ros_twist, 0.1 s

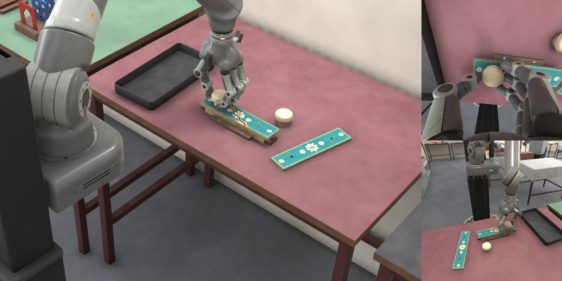R 638 87 868, 0 0 -100, 13 -99 0, 43, tips 0 -31 175, 30 26 177, 0 35 179, -30 24 177. Base. Camera -555 -961 1988, 58 52 -63, 69 -73 3

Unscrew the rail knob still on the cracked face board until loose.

twist: {linear: {x: -0.009, y: -0.004, z: 0.000}, angular: {x: -0.06, y: -0.04, z: 2.25}}
gripper: {position: 0.028}
thumb: {thumb_x: 0.000, thumb_y: 0.000, thumb_z: 0.000}
index: {index_x: 0.000, index_y: 0.000, index_z: 0.000}
middle: {middle_x: 0.000, middle_y: -0.028, middle_z: -0.010}
ring: {ring_x: 0.000, ring_y: -0.009, ring_z: -0.005}
cmd_vel: {linear: {x: 0.000, y: 0.000}, angular: {z: 0.00}}
